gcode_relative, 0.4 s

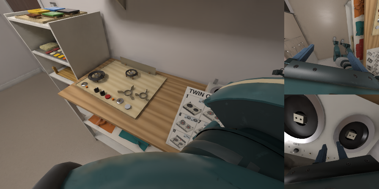R 40 -755 136, 1 1 -100, -54 -84 -1, 31. L 328 296 493, 0 0 -100, 0 -100 0, 110. Base. Head -34 46. Camera 96 -46 565, 58 -39 -72, -56 -83 0

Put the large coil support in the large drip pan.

T1 G91 G1 X0.1 Y-0.5 Z0.1
